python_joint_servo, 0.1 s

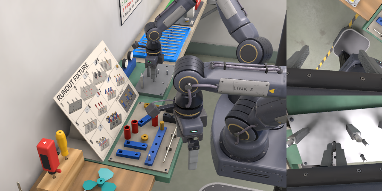R joints 22 41 19 98 -45 50 25, 483 -270 851, 0 0 -100, -2 -100 0, 6. L joints -23 -31 -33 110 -36 93 16, 210 414 1110, 0 0 -100, 42 -91 0, 110. Torso joints 516. Base. Camera 102 1078 1775, 25 -76 -59, -96 -28 -4
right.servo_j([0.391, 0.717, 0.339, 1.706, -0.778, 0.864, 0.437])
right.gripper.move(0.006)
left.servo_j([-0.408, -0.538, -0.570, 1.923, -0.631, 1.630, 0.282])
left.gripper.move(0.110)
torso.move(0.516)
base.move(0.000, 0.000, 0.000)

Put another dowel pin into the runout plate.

right.servo_j([0.390, 0.738, 0.325, 1.707, -0.792, 0.840, 0.446])
right.gripper.move(0.000)
